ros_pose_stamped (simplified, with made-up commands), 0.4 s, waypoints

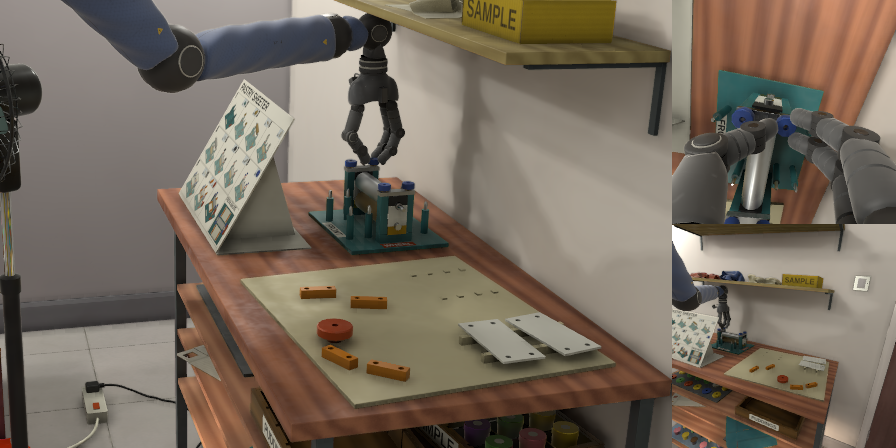R 984 -460 904, 4 -2 -100, 85 -52 5, 12, tips 0 -18 176, 15 16 177, -15 16 177. Base. Camera -1007 -1558 1464, 82 49 -30, 52 -85 4
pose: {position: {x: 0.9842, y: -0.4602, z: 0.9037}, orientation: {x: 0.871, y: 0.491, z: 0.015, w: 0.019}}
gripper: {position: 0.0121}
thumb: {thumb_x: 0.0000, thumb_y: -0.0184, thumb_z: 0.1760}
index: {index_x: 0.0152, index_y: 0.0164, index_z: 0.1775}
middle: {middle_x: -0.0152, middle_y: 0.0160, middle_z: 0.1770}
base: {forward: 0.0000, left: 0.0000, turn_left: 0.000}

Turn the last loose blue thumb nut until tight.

pose: {position: {x: 0.9881, y: -0.4586, z: 0.9034}, orientation: {x: 0.996, y: 0.085, z: 0.002, w: 0.025}}
gripper: {position: 0.0000}
thumb: {thumb_x: 0.0000, thumb_y: -0.0103, thumb_z: 0.1729}
index: {index_x: 0.0152, index_y: 0.0112, index_z: 0.1755}
middle: {middle_x: -0.0152, middle_y: 0.0129, middle_z: 0.1760}
base: {forward: 0.0001, left: 0.0000, turn_left: 0.000}
